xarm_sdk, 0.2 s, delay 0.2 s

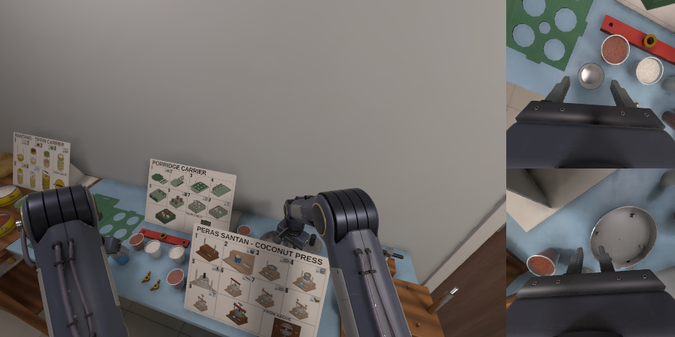R 557 -85 62, 0 0 -100, 58 81 0, 28. L 470 571 79, 36 5 -93, 14 -99 0, 78. Base. Camera 61 10 803, 80 8 -59, 10 -100 0
right.set_servo_cartesian([556.6, -84.6, 61.7, -179.9, -0.1, 144.2])
right.set_gripper_position(215)
left.set_servo_cartesian([470.2, 571.3, 79.4, -180.0, -21.1, 7.9])
left.set_gripper_position(603)
base.move(0.0, 0.0, 0.0)

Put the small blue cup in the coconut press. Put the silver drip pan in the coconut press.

right.set_servo_cartesian([557.3, -83.7, 27.5, -179.9, -0.2, 144.2])
left.set_servo_cartesian([483.6, 572.6, 45.1, -179.9, -21.2, 7.9])
base.move(0.1, 0.1, 0.0)
